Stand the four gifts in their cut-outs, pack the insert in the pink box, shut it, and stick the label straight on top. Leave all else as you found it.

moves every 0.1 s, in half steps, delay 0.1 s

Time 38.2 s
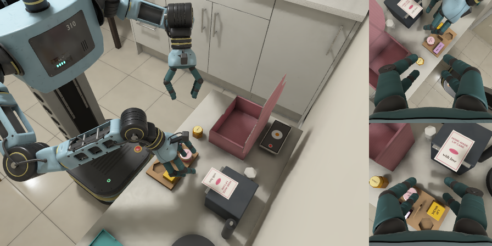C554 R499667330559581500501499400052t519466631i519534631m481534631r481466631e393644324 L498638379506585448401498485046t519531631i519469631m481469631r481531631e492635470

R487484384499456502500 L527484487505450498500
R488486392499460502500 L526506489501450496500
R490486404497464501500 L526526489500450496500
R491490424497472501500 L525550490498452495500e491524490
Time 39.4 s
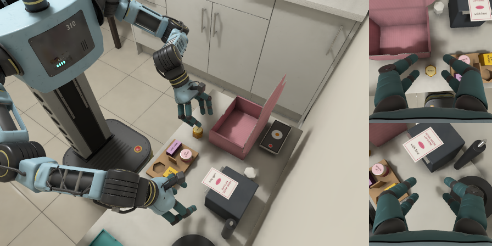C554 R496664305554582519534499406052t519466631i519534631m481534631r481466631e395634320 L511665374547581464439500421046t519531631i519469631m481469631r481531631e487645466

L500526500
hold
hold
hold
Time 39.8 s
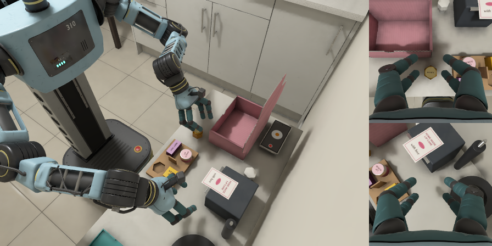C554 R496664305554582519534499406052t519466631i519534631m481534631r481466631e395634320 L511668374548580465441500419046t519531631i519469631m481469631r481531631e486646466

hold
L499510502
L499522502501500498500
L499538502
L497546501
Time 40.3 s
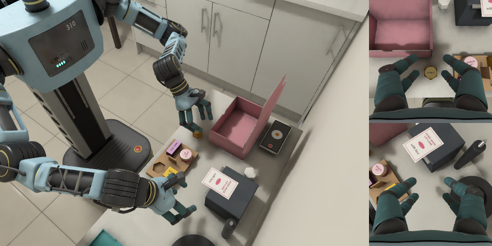C554 R496664305554582519534499406052t519466631i519534631m481534631r481466631e395634320 L511671374548580465441500419046t519531631i519469631m481469631r481531631e485647467

L497544501
L497536501
L497522501
L499512502
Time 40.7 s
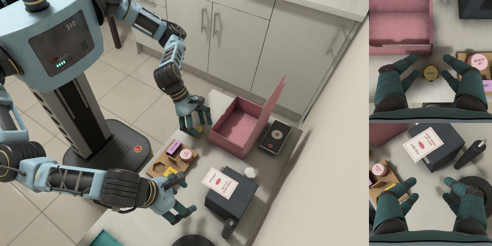C554 R496664305554582519534499406052t519466631i519534631m481534631r481466631e395634320 L511678373548580465441500419046t519531631i519469631m481469631r481531631e484649468

hold
L499500502
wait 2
Lt500489500i500512500m500512500r500489500
Lt500497499i500505499m500505499r500495499
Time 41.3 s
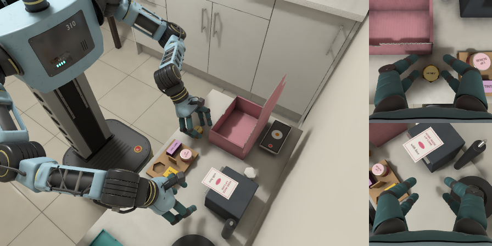C554 R496664305554582519534499406052t519466631i519534631m481534631r481466631e395634320 L511679374548580465441500419046t519531631i519469631m481469631r481531631e484649468

Lt500496500i500504500m500503500r500496500
Lt500495500i500505500m500505500r500495500
Lt500496500i500504500m500504500r500496500
Lt500496500i500505500m500504500r500495500
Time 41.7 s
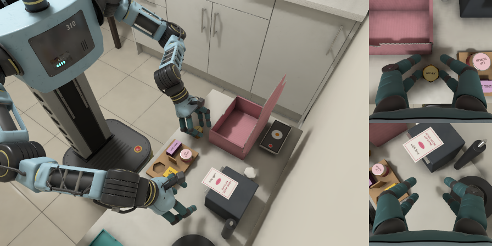C554 R496664305554582519534499406052t519466631i519534631m481534631r481466631e395634320 L511679373548580465441500419030t519523631i519477631m481476631r481524631e484649468

Li500503499m500503499r500497499
Lt500496499i500507498m500508498r500492498
Lt500493497i500511496m500513496r500487496
Lm500513496
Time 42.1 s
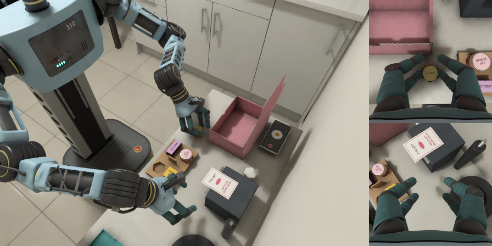C554 R496664305554582519534499406052t519466631i519534631m481534631r481466631e395634320 L511679373548580465441500419020t519519630i519482630m481477631r481522631e484649468

L499488502i500506498e499504497
L499468502t500499500
L490442492
R497498501 L477418476498500499500t500506503i500490504m500503501r500498501e517468462
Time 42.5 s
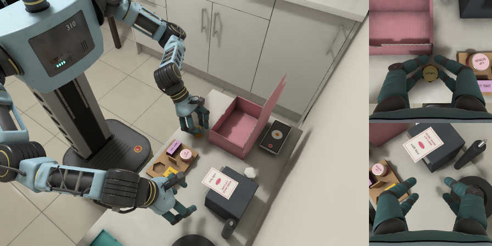C554 R496664305554582519534499406052t519466631i519534631m481534631r481466631e395635320 L511676374548580465441500419008t519514628i519490627m481478631r481522631e484649467

L455410455i500490504r500497501e525446441
L436416432m500504500r500496500e527426420
L417438414501498498500m500505499e518418402
L407464402m500506499r500495499e501428391
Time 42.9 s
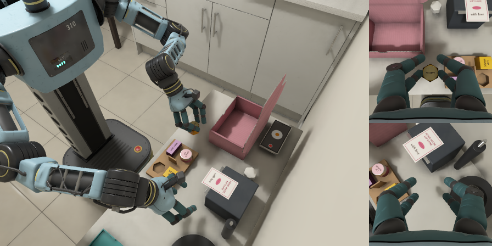C554 R496664305554582519534499406052t519466631i519534631m481534631r481466631e395635320 L504663366549580464441500419022t519520631i519481631m481477632r481523632e488639455

L402486398499496497500r500494499e484436385
L401502395m500507499r500494498e467454386
L406520404m500507498r500493498e459462396
L418544417e454482414
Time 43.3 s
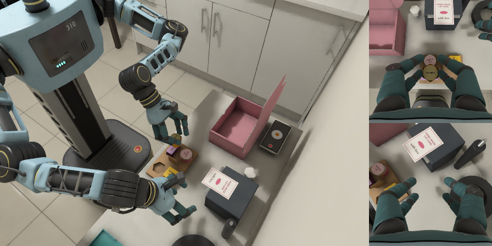C554 R496664305554582519534499406052t519466631i519534631m481534631r481466631e395635320 L488660349551579466443501418023t519520631i519480631m481478632r481523632e484630437

L439560440498500499500m500508498r500492498
L462562464
L480552484m500509497r500491497
L493536497
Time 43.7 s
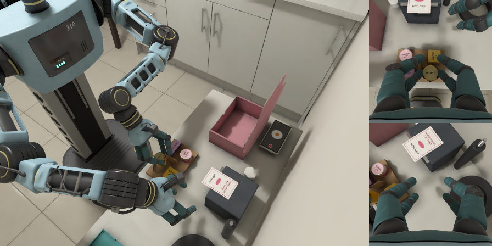C554 R496664305554582519534499406052t519466631i519534631m481534631r481466631e395635320 L478669339551579466443501418023t519520631i519480631m481478632r481522632e478630429

L497522501r500490497
L499512504m500510497r500490497
L499506502
Lr500489497
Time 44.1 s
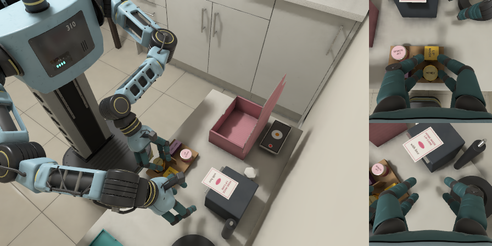C554 R496664305554582519534499406052t519466631i519534631m481534631r481466631e395635320 L478673338551579465443501418023t519520631i519480631m481478632r481522632e478632429

Lm500511496r500489496
Lr500488496
Lm500512496
Lr500488496
Lr500487496
Lm500513496
L500498504
Lm500514496r500486496
hold
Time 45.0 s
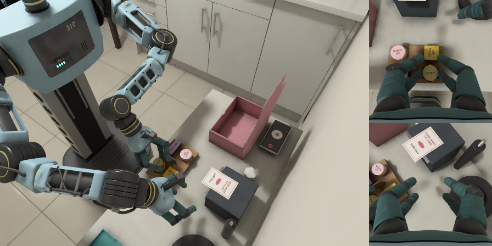C554 R496664305554582519534499406052t519466631i519534631m481534631r481466631e395635320 L478674338551579465443501418023t519520631i519480631m481478631r481522631e478632429

hold
Lm500515495r500485495
hold
Lm500516495
Lr500484495
L497500503
Lm500517495r500483495
L495502502
L497502501
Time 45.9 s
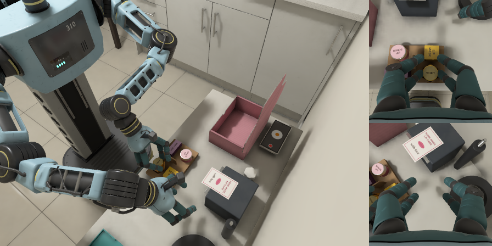C554 R496664305554582519534499406052t519466631i519534631m481534631r481466631e395635320 L478674338551579465443501418023t519520631i519480631m481478631r481522632e478632429

Lr500482494
L499502502m500518494
hold
hold
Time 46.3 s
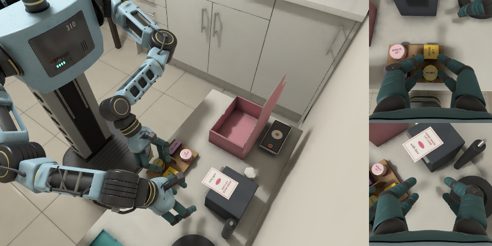C554 R496664305554582519534499406052t519466631i519534631m481534631r481466631e395635320 L477675338551579465443501418023t519520631i519480631m481478632r481522632e477632429

Lm500519494r500481493
hold
Lm500519493
Lm500520493r500480493
hold
L501500503499498502500
L501504503m500520492r500479492
L499508502m500521492
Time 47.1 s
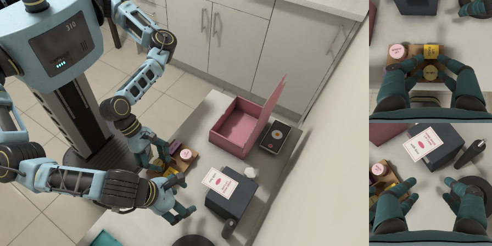C554 R496664305554582519534499406052t519466631i519534631m481534631r481466631e395635320 L478675338550579465443500418023t519520631i519480631m481479632r481522632e477632429

L499510502
L499514504
L499512504m500521492r500478492e500498500
Le501494498
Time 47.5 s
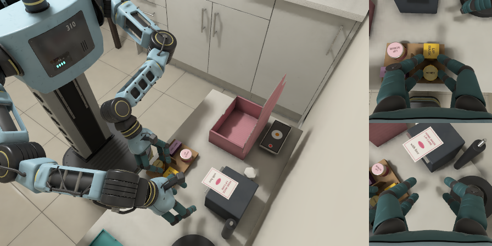C554 R496664305554582519534499406052t519466631i519534631m481534631r481466631e395635320 L477677338550579465443500418023t519520631i519480631m481479632r481522632e477633429

L499502502m500522491r500478491
hold
Lr500477491
hold
Lt500506500i500494500m500517492r500483492
Lt500511500i500489500m500511494r500488494
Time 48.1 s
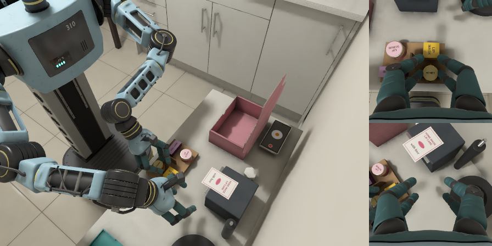C554 R496664305554582519534499406052t519466631i519534631m481534631r481466631e395635320 L477677338550579465443500418024t519520631i519480631m481479631r481521631e477632429

Lt500509500m500509494r500490494
Lm500508496r500492495
Lm500507497r500493497
Lm500505498r500495498
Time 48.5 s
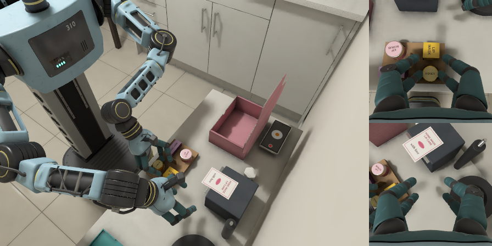C554 R496664305554582519534499406052t519466631i519534631m481534631r481466631e395635320 L477678338550579465443500418044t519530631i519470631m481478629r481522629e477632429

Lm500504499r500496499
Lm500502499r500498499
Lm500501500r500499500
Lm500499500r500501500
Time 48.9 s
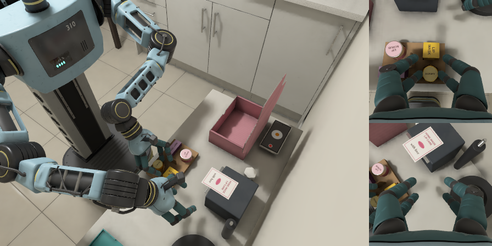C554 R496664305554582519534499406052t519466631i519534631m481534631r481466631e395635320 L477678338550579465443500418045t519530631i519470631m481477629r481523629e477632429

Lm500499501r500502501
Lm500498501r500503501
Lm500496502r500505502
Lm500495501r500506501
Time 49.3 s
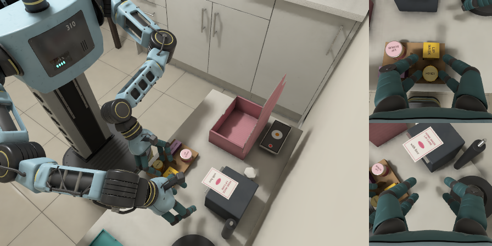C554 R496664305554582519534499406052t519466631i519534631m481534631r481466631e395635320 L477678338550579465443500418045t519530631i519469631m481475630r481525630e477632429

Lm500495501
L500492504
L500478504
L507460505
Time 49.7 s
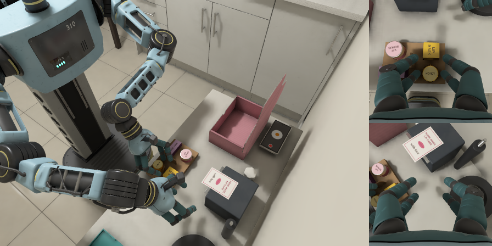C554 R496664305554582519534499406052t519466631i519534631m481534631r481466631e395635320 L477677338550579465443500418045t519530631i519469631m481470631r481530631e478632429

L516446508
L531448514501500503500
L550458521502502505500
L556476526504502506500
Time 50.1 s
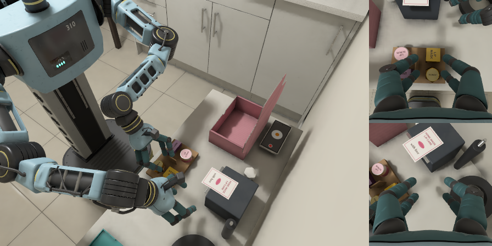C554 R496664305554582519534499406052t519466631i519534631m481534631r481466631e395635320 L481669339550580466443500418045t519530631i519469631m481470631r481530631e480628431

L551484524504502506500
L537492516502502505500
L520500510
L509504505
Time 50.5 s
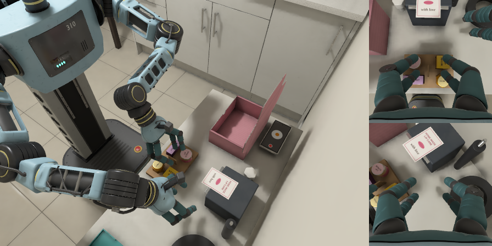C554 R496664305554582519534499406052t519466631i519534631m481534631r481466631e395635320 L489667343546582466442499418045t519530631i519469631m481470631r481530631e484627435

hold
hold
L499500502
hold
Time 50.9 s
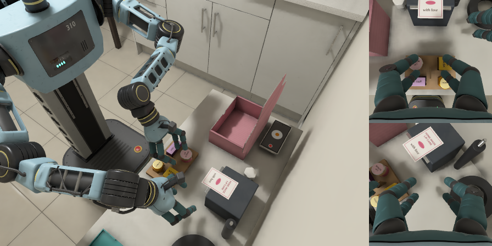C554 R496664305554582519534499406052t519466631i519534631m481534631r481466631e395635320 L489668343546582467442499418045t519530631i519469631m481470631r481530631e484627435

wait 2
Lt500494500i500506500m500506500r500495501
Lt500488500i500512500m500512500r500489501
Lt500488500i500512500m500512500r500489500
Lt500498499i500503499m500503499r500497499
Lt500495499i500508498m500508498r500492498
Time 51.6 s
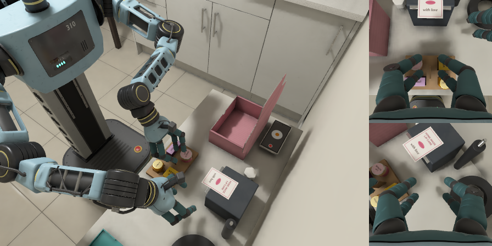C554 R496664305554582519534499406052t519466631i519534631m481534631r481466631e395635320 L489668343546582467442499418023t519519631i519480631m481480631r481521631e484627435

Lt500498499i500502499m500502499r500498499
Lt500494499i500507499m500507499r500493499
Lt500493498i500510497m500510497r500491497
Lt500493497i500511496m500511496r500489496
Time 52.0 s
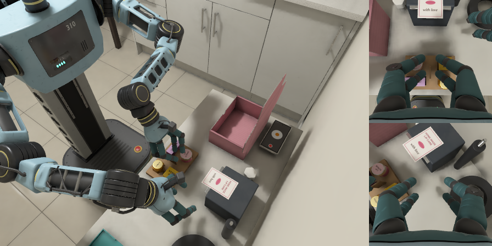C554 R496664305554582519534499406052t519466631i519534631m481534631r481466631e395635320 L489668343546582467442499418015t519515630i519485630m481485630r481516630e484627435

Lt500502501i500499501m500498501r500501501
L499502504i500494503m500493503r500505503
L499518504
L499534504501500498500t500502501
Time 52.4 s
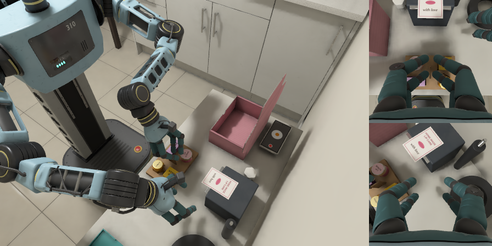C554 R496664305554582519534499406052t519466631i519534631m481534631r481466631e395635320 L489669343546582467442499418013t519515630i519486630m481485630r481514630e484627435

L499546502
L499546502
L499534504
hold
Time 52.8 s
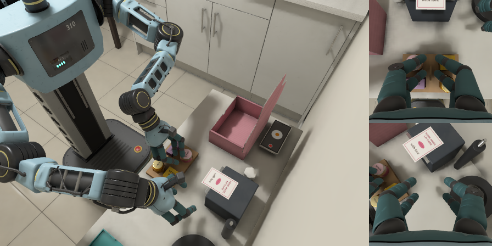C554 R496664305554582519534499406052t519466631i519534631m481534631r481466631e395635320 L489675343547582467442500418015t519516631i519485631m481484631r481515631e483630435

L499506502
hold
hold
hold
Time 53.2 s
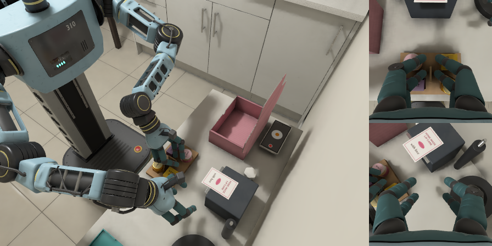C554 R496664305554582519534499406052t519466631i519534631m481534631r481466631e395635320 L489677343547582467442500418015t519516631i519485631m481484631r481515631e483631435

Lt500496500i500504500m500505500r500496500
L499498504
Lt500495500i500505500r500495500
Lt500495500i500505500m500505500r500495500
Lt500495500i500505500m500505500r500495500
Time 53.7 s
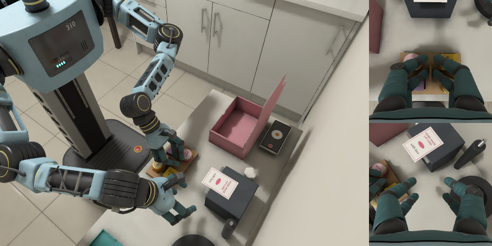C554 R496664305554582519534499406052t519466631i519534631m481534631r481466631e395635320 L489677343547582467442500418006t519511631i519489631m481489631r481511631e483631435

Lt500495500i500505500m500505500r500495500
Lt500495500i500505500m500505500r500501500
Lt500498499i500504498m500505498r500495498
Lt500493496i500513493m500514493r500485493
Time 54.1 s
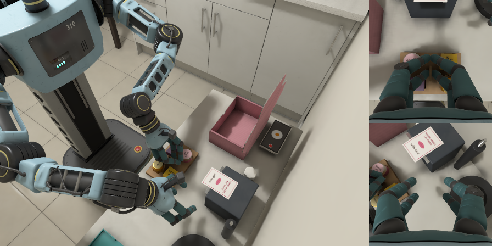C554 R496664305554582519534499406052t519466631i519534631m481534631r481466631e395635320 L489677343547582467442500418000t519506631i519493632m481492632r481510632e483631435

Lt500498498i500505497m500505497r500493497
Lt500499499i500502499m500503498r500495498
Li500502499
L499488502
L499468502
L505438504
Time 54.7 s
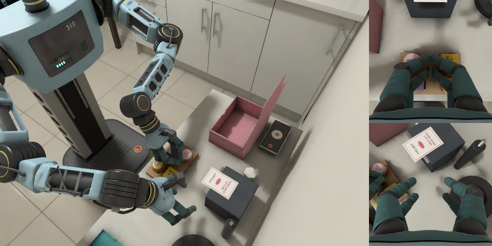C554 R496664305554582519534499406052t519466631i519534631m481534631r481466631e395635320 L489676343547582467442500418000t519507630i519494630m481491631r481508631e483630435

L515410512
L529388520
L546378531
L564382540
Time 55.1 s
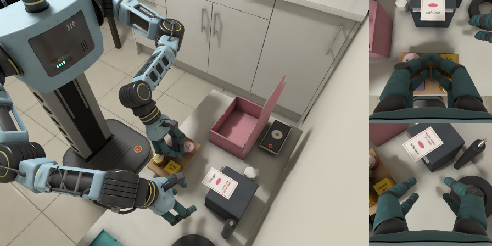C554 R496664305554582519534499406052t519466631i519534631m481534631r481466631e395635320 L492662344547582467442500418000t519507630i519494630m481492631r481508631e486623437

L581394551e529460548
L598416562e529472558
L613444569e527486564
L621470575
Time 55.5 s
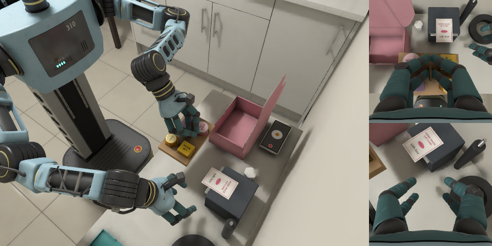C554 R496664305554582519534499406052t519466631i519534631m481534631r481466631e395635320 L506646352547582467442500419000t519507630i519494630m481492631r481508631e491617446

L625486576
L624498578
L624504578
L619514574
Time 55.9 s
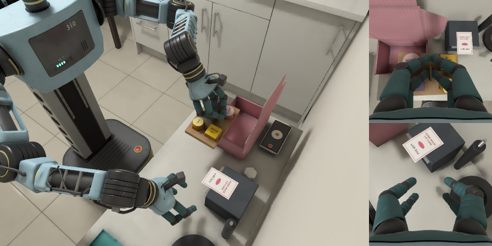C554 R496664305554582519534499406052t519466631i519534631m481534631r481466631e395635320 L527644364547582467442500419000t519507630i519494630m481491631r481508631e494617458

L611526568
L590534556
L563538542
L536532524
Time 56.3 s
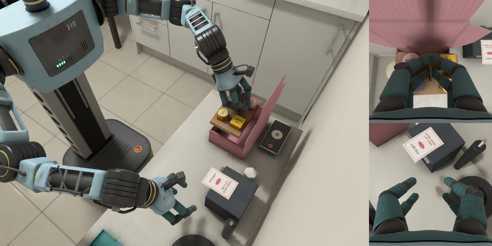C554 R496664305554582519534499406052t519466631i519534631m481534631r481466631e395635320 L545648374547582467442500419000t519507630i519494630m481491631r481508631e495619464

L515524512
L504514506
hold
hold
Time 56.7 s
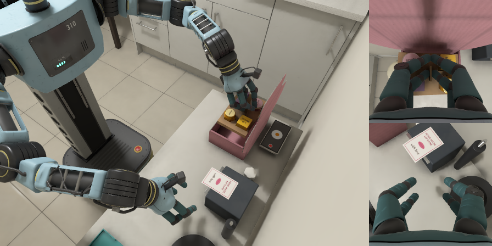C554 R496664305554582519534499406052t519466631i519534631m481534631r481466631e395635320 L548653376547582467442500418000t519507630i519494630m481491631r481508631e495620465

hold
hold
hold
hold
